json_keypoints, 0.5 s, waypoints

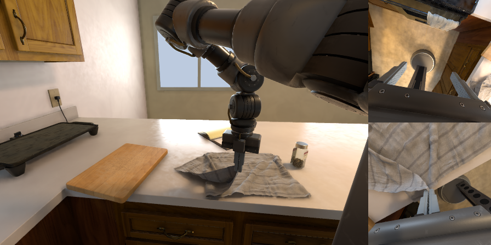R 118 -573 103, 0 0 -100, -93 37 0, 2. L 455 -45 405, 0 0 -100, 0 -100 0, 110. Camera 249 -50 432, 9 -95 -31, -100 -8 -2
{"right": {"points": [117.1, -573.3, 223.1, 127.7, -577.2, 103.2, 107.6, -569.2, 103.1]}, "left": {"points": [455.1, -45.2, 524.9, 455.0, -110.2, 404.9, 455.0, 19.8, 404.9]}}

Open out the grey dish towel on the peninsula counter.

{"right": {"points": [77.7, -574.4, 145.8, 85.7, -580.9, 25.8, 70.3, -568.1, 25.8]}, "left": {"points": [455.0, -45.2, 524.7, 455.0, -110.1, 404.7, 455.0, 19.9, 404.8]}}
